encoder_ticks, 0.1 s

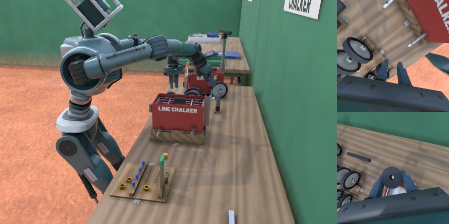R joints 107 -3 -112 63 -86 55 49, 609 96 1031, 48 20 -86, 35 -94 -2, 46. L joints 89 71 -94 111 -90 80 -21, 423 325 942, 5 -8 -100, -87 -50 0, 24. Torso joints 401. Base. Camera 388 -1329 1459, 0 92 -38, 100 0 0
3267,2010,774,2763,1064,2678,2608,46,3059,2859,982,3305,1024,2963,1806,24,401,0,0,2048

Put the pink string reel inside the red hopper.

3263,2009,771,2761,1060,2674,2610,36,3059,2860,982,3305,1025,2963,1806,24,401,0,0,2048
